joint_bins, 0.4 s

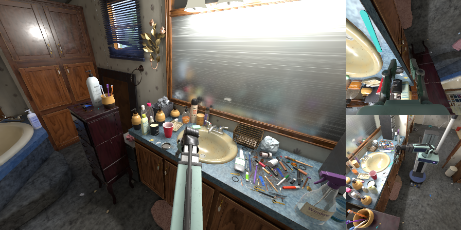R joints 61 101 29 30 16 -85 -45, 379 -471 108, 37 -11 -92, 27 96 0, 34. Torso joints 591. Base. Camera 10 97 749, 53 -71 -46, -80 -60 0

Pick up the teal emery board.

160 117 134 134 144 136 101 90 128 128 128 128
